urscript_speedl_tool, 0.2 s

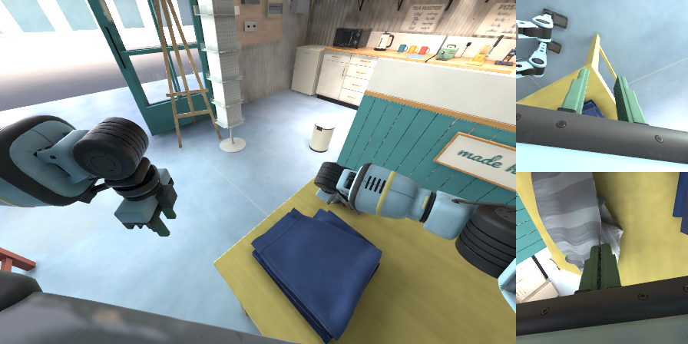R 293 516 434, 42 81 40, -60 58 -55, 2. L -209 355 210, 0 100 0, -3 0 100, 34. Base. Head 9 43. Camera 1366, 0 68 73, 100 0 0

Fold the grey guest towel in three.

speedl(in_tool([0.010, -0.060, -0.075, -0.11, 0.02, 0.41]), a=5) # right
rq_move(255) # right
speedl(in_tool([0.000, 0.000, 0.000, 0.00, 0.00, 0.00]), a=5) # left
rq_move(177) # left
set_base([0.000, 0.000, 0.00])
set_head([0.00, 0.00])
